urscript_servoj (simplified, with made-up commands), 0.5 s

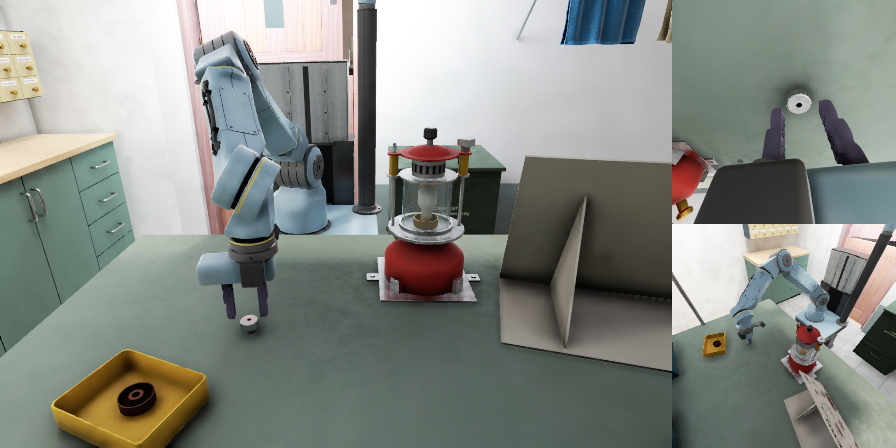R joints 17 44 33 84 -46 69 -7, 643 22 42, 1 0 -100, 17 -99 0, 35. Torso joints 391. Base. Camera 1184 180 405, -92 -7 -39, -6 100 -3
servoj([0.2981, 0.7763, 0.5705, 1.4622, -0.7955, 1.2126, -0.1224])
rq_move(129)
set_torso([0.391])
set_base([0.000, 0.000, 0.0000])

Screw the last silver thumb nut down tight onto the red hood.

servoj([0.2984, 0.8038, 0.5581, 1.4772, -0.7959, 1.1634, -0.1005])
